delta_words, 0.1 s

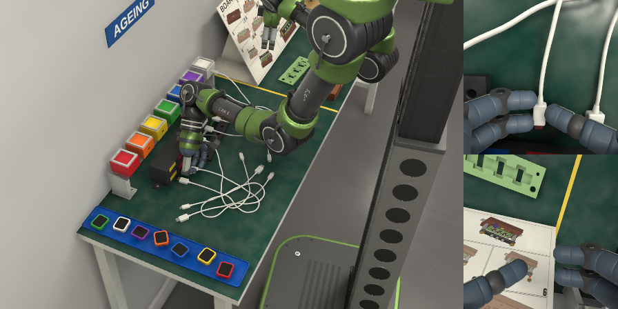R 115 1136 1588, -8 100 1, -12 0 -99, 22, tips 0 -20 130, 12 19 131, -12 19 130. L -109 1292 1177, 7 99 -8, -37 -5 -93, 7, tips 0 12 129, 12 -12 131, -12 -13 130. Base. Camera 1292, 0 72 69, 100 0 0

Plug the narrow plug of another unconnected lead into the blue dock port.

R right 0 tipaway 0 close 1t500499499i500500501m500500500 L down 1 tipaway 0 close 7t500496498i500504498m500502499 B500500500
